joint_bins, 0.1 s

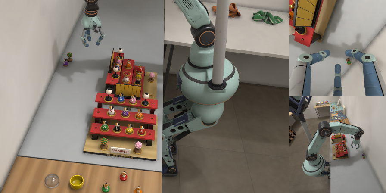R joints -10 23 82 -3 65 14, 518 89 936, -2 -1 -100, 100 -5 -2, 46, tips 0 -31 146, 27 15 147, -26 15 147. Torso joints 171. Base. Camera 280 1530 1808, -3 -77 -63, -99 -5 11

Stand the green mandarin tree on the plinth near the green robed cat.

134 139 115 129 127 123 82 128 128 128 128 128 128 128 128 128 128 128 128 128
